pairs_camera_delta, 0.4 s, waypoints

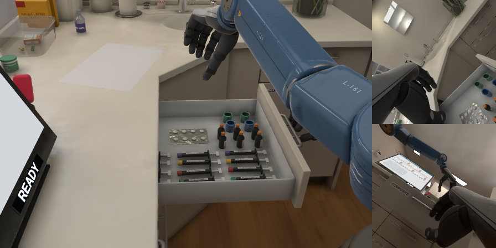R 349 21 1056, -81 57 17, -56 -63 -55, 32, tips 21 40 177, 30 93 178, 5 93 177, -18 94 173, -39 97 155. L 56 -165 952, -33 66 67, 3 72 -69, 69, tips 21 -21 176, 30 -112 178, 5 -112 178, -18 -112 173, -39 -115 155. Camera 636, 1 -84 -55

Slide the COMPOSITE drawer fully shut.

R: position x=-39 y=+1 z=-1 grip=+1 thumb thumb_x=+0 thumb_y=+0 thumb_z=+0 index index_x=+0 index_y=+0 index_z=+0 middle middle_x=+0 middle_y=+0 middle_z=+0 ring ring_x=+0 ring_y=+0 ring_z=+0 little little_x=+0 little_y=+0 little_z=+0 | L: position x=+0 y=+0 z=+0 grip=-1 thumb thumb_x=+0 thumb_y=+0 thumb_z=+0 index index_x=+0 index_y=+0 index_z=+0 middle middle_x=+0 middle_y=-1 middle_z=+0 ring ring_x=+0 ring_y=+1 ring_z=+0 little little_x=+0 little_y=+0 little_z=+0
